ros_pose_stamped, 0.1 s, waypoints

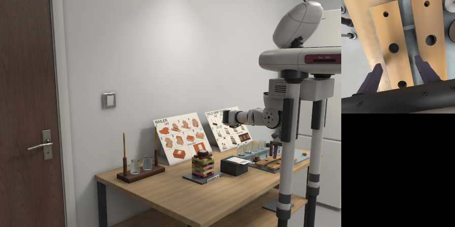R 396 -399 835, 2 17 -99, 100 -6 1, 68. Base. Camera -399 1338 1419, 69 -70 -17, -71 -70 -1
pose: {position: {x: 0.3959, y: -0.3994, z: 0.8351}, orientation: {x: -0.725, y: -0.683, z: -0.066, w: 0.055}}
gripper: {position: 0.0677}
base: {forward: 0.0000, left: 0.0000, turn_left: 0.000}

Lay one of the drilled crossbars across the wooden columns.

pose: {position: {x: 0.3940, y: -0.3998, z: 0.8299}, orientation: {x: -0.722, y: -0.687, z: -0.062, w: 0.053}}
base: {forward: -0.0002, left: -0.0002, turn_left: 0.000}
